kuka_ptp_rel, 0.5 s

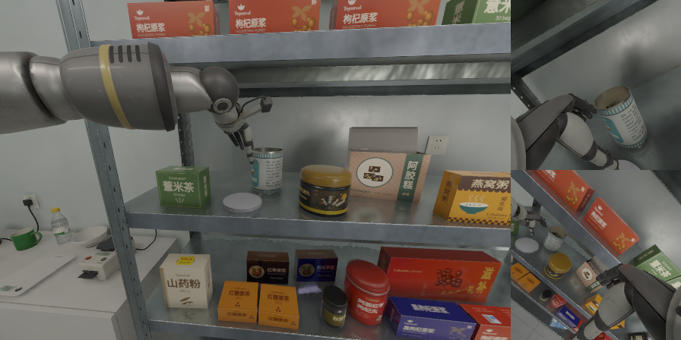R joints -2 141 58 71 124 -105 26, 338 -269 378, 0 0 -100, 100 0 0, 81, tips 13 -10 103, 18 89 104, 3 90 105, -11 90 102, -24 88 86. L joints 133 33 -106 98 76 -63 84, 597 60 145, 34 -23 -91, -94 -15 -31, 72, tips 13 3 105, 18 -82 106, 4 -81 106, -11 -82 102, -23 -84 88. Torso joints 359. Camera 135 7 213, 97 8 -25, 8 -100 0

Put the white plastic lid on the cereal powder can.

R: PTP_REL {A1 0.07, A2 -0.12, A3 -0.01, A4 0.24, A5 0.00, A6 0.04, A7 0.11}
L: PTP_REL {A1 -2.36, A2 2.62, A3 -1.75, A4 6.50, A5 -1.56, A6 -3.92, A7 22.34}
L: GRIP(80.6)
L: SET_thumb({thumb_x 0.0, thumb_y 4.5, thumb_z -1.4})
L: SET_index({index_x 0.0, index_y -5.2, index_z -1.9})
L: SET_middle({middle_x 0.0, middle_y -4.3, middle_z -0.9})
L: SET_ring({ring_x -0.1, ring_y -4.0, ring_z 0.1})
L: SET_little({little_x -0.4, little_y -1.9, little_z -1.4})
